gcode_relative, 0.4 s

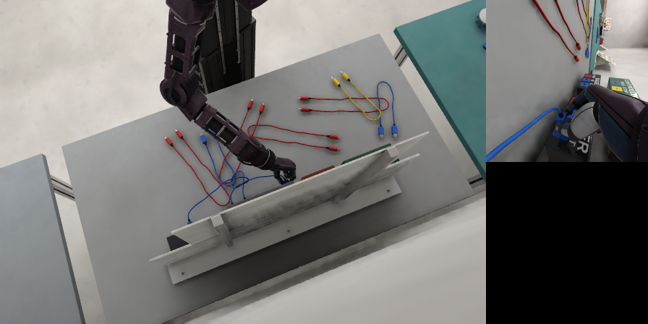R 461 -199 898, 68 -24 -69, 27 96 -7, 4, tips 13 26 104, 14 48 105, 6 38 52, -9 36 47, -18 35 43. Base. Camera 599 -489 2058, -24 19 -95, 66 75 -2

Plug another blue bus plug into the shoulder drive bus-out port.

G91 G1 X-7.0 Y2.6 Z0.5 A0.0 B0.0 C0.0 S0.0
M100 (thumb) -1.4 -14.6 8.8
M100 (index) -3.4 14.2 10.2
